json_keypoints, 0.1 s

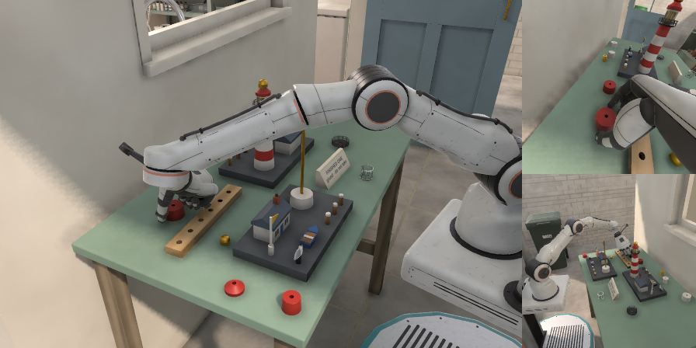R 701 398 26, 41 7 -91, 17 -98 0, 43, tips 22 22 177, 21 111 178, 9 62 106, -14 57 94, -30 55 85. Base. Camera -68 939 666, 57 -64 -51, -76 -65 -2
{"arm": {"points": [651.8, 389.8, 134.9, 696.1, 429.1, 26.0, 706.9, 367.5, 26.1], "thumb": [21.5, 22.2, 176.9], "index": [21.1, 110.5, 178.2], "middle": [8.9, 61.6, 105.6], "ring": [-13.8, 57.4, 93.9], "little": [-30.0, 55.2, 84.5]}, "base": [0.0, 0.0, 0.000]}

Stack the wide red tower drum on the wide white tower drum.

{"arm": {"points": [651.9, 389.7, 135.1, 696.6, 426.0, 26.1, 706.4, 370.4, 26.2], "thumb": [21.5, 29.2, 176.9], "index": [21.2, 104.5, 178.2], "middle": [8.9, 61.5, 105.6], "ring": [-13.8, 57.5, 93.9], "little": [-29.7, 55.1, 84.5]}, "base": [0.0, -0.1, 0.000]}
